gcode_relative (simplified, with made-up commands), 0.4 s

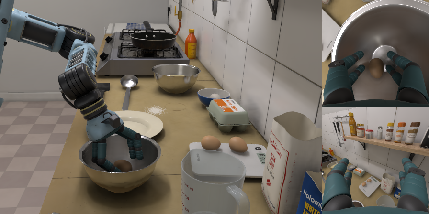R 516 -162 512, 83 55 -11, 56 -83 5, 112, tips 19 -66 131, 19 66 131, -19 66 131, -19 -66 131. L 459 -18 51, 47 -18 -87, -78 -55 -31, 49, tips 19 33 131, 19 -33 131, -19 -33 131, -19 33 131. Camera 470 -723 474, 10 92 -37, 100 -9 3

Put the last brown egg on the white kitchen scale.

T2 G91 G1 X0.6 Y0.3 Z-5.4 A0.0 B0.0 C0.0 S18.6
T2 M100 (thumb) 0.0 -17.1 0.1
T2 M100 (index) 0.0 16.1 0.2
T2 M100 (middle) 0.0 16.2 0.2
T2 M100 (ring) 0.0 -16.3 0.2
